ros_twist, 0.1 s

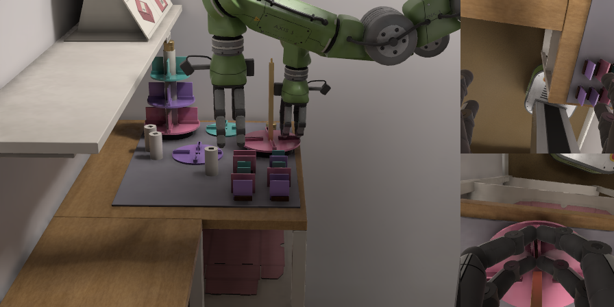R 387 -173 52, 6 -2 -100, -32 95 -3, 0, tips 18 -6 144, 18 6 144, -18 6 145, -18 -9 145. L 431 301 232, 0 0 -100, 30 -95 0, 126, tips 18 74 147, 18 -74 147, -18 -74 147, -18 74 147. Base. Camera 88 1607 721, 23 -90 -37, -97 -25 -1

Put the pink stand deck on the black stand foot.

right_twist: {linear: {x: 0.000, y: 0.000, z: 0.000}, angular: {x: 0.00, y: 0.00, z: 0.00}}
right_gripper: {position: 0.000}
right_thumb: {thumb_x: 0.000, thumb_y: -0.105, thumb_z: 0.061}
right_index: {index_x: 0.000, index_y: 0.135, index_z: 0.090}
right_middle: {middle_x: 0.000, middle_y: 0.143, middle_z: 0.100}
right_ring: {ring_x: 0.000, ring_y: -0.140, ring_z: 0.095}
left_twist: {linear: {x: 0.000, y: 0.000, z: 0.000}, angular: {x: 0.00, y: 0.00, z: 0.00}}
left_gripper: {position: 0.126}
left_thumb: {thumb_x: 0.000, thumb_y: 0.000, thumb_z: 0.000}
left_index: {index_x: 0.000, index_y: 0.000, index_z: 0.000}
left_middle: {middle_x: 0.000, middle_y: 0.000, middle_z: 0.000}
left_ring: {ring_x: 0.000, ring_y: 0.000, ring_z: 0.000}
cmd_vel: {linear: {x: 0.000, y: 0.000}, angular: {z: 0.00}}
